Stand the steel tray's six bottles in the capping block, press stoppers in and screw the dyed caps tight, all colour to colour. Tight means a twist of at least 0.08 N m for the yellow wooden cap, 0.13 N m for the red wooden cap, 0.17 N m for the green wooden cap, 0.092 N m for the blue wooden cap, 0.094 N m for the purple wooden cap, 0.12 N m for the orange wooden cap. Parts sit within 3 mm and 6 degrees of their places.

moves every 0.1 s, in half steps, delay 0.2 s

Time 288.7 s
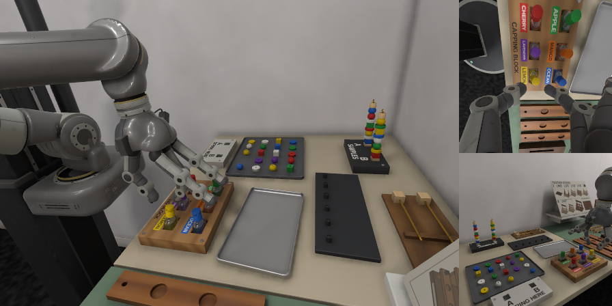C525 R457574360507600498596493474034t500471676i530625657m500527678r470622660e362505322

R503532500
R501524502
R500514500
R500506500
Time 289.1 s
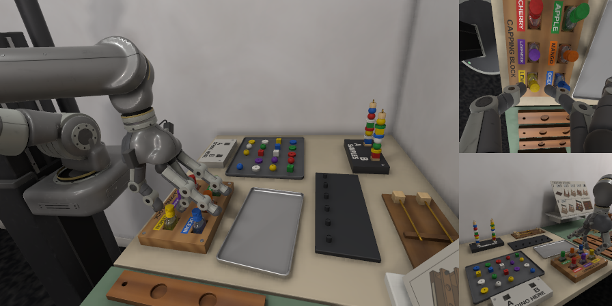C525 R458581361507600498596493474034t500471676i530625657m500527678r470622660e364507320

hold
hold
Rt500504500m500495500r500503497
Rt500505500
Rt500505500m500495500
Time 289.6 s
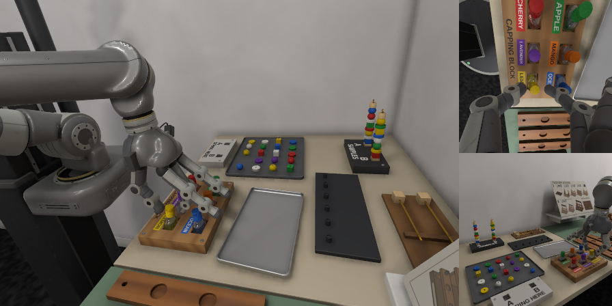C525 R458581361507600498596493474033t500471676i530625657m500527678r470622660e364507320

Rt500505500m500495500
Rt500505500m500495500
Rt500505500m500495500
Rt500505500m500495500
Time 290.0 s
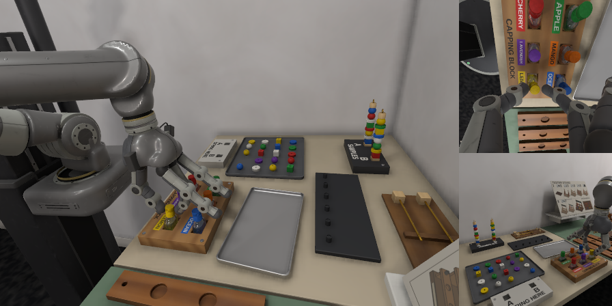C525 R458581361507600498596493474020t500477676i530625657m500520678r470621661e364507320

Rt500501500m500498500
Rt500504498i500499501m500492497r500503498
Rt500508497i500495505m500486494r500499501
Rt500511495i500492507m500482492r500494505
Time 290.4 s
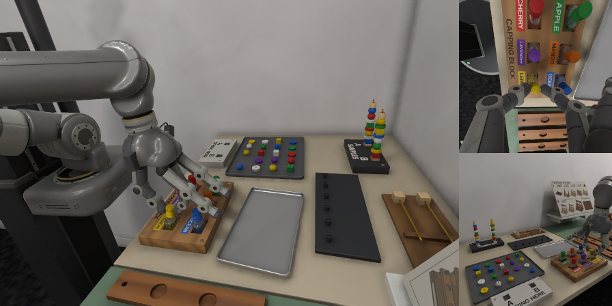C525 R458581361507600498596493474017t500479676i530625657m500519679r470621660e364507320

R497502500i500492507r500492506
R496500498t500512495i500492506r500491507
R494500499i500491507r500493505e494506499
R494504499t500511496r500492505
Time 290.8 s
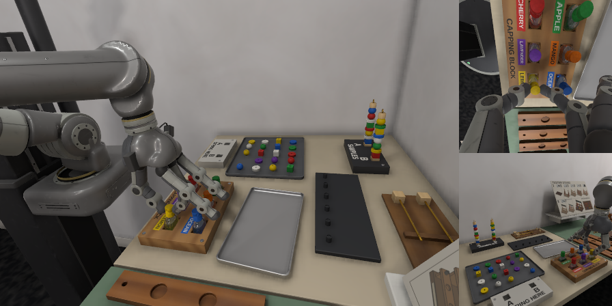C525 R457581360507600498596493474014t500480675i530616664m500517677r470614666e363507321

R497506500i500492505
R500508500i500496502r500494504
Ri500498501r500494504
Ri500496502r500494503
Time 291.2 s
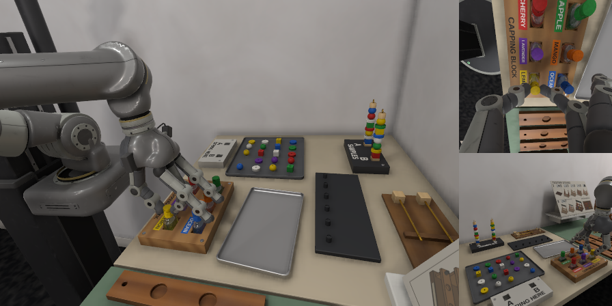C525 R457582360507600498596493474014t500480675i530606671m500517677r470606671e362508320

Ri500494503m500484494r500498501
hold
Rt500509497m500488496r500499500
Rt500503499i500502499m500496499r500499501
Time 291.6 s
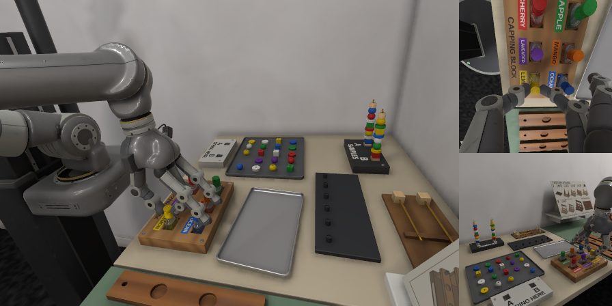C525 R457582360507600498596493474014t500480675i530602673m500517677r470602673e362508320

R500502500t500499500i500504498m500501500
R500500500t500498500m500502500
R500498500t500497500m500503500
R500490500t500496500m500503500
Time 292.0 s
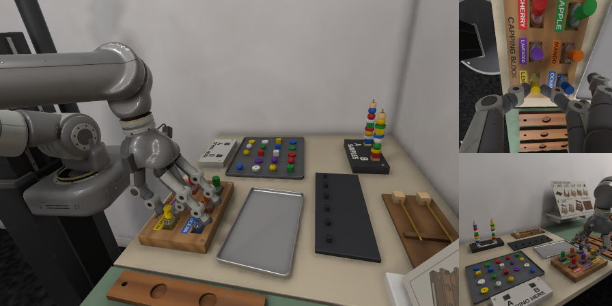C525 R457581360507600498596493474017t500478676i530604672m500519678r470601674e362508320

R500476500t500488500i500510494m500513500r500509494
R497450502500494500500i500515490r500511493
R493424508500486503500t500491500i500513490r500518487
R487406515501472504500t500495500i500508494r500516488e494468522
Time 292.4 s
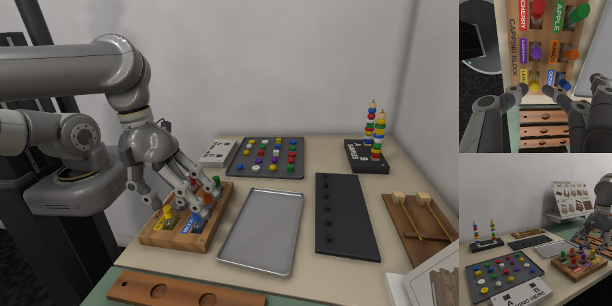C525 R456575360507600498597493475035t500470676i530613667m500528678r470607671e361506322

R484400522501460504500i500505496m500502500r500510492e504490505
R481406522501460504500i500509492r500507494e510490503
R485422519501466504500i500505496e514486505
R488446514501476504500i500504497e516490501
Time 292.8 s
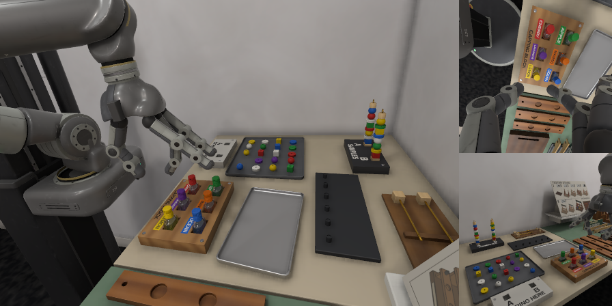C525 R453554364505600500600495500044t500465676i530621660m500533678r470622660e361502324

R493468508501486504500e516496498
R497488502500494503500r500501499e512498499
R500498503
Ri500501499
